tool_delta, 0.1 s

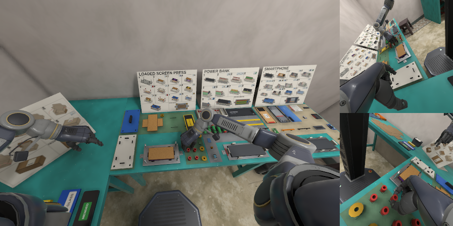R 107 635 269, 6 99 -16, -92 -1 -39, 4, tips 15 33 124, 16 60 125, 6 44 71, -10 40 63, -21 40 56. L -367 496 223, 1 100 0, -97 1 -26, 54, tips 15 0 124, 15 -94 125, 6 -44 74, -10 -40 66, -21 -40 59. Base. Camera 666, 0 76 65, 100 0 0

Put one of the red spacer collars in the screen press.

R503502469500500500496t501508498i501492497m500500498r500500498l501501498 L500500500500500500501i500500500m500500499r500500499l500500500 B500500500
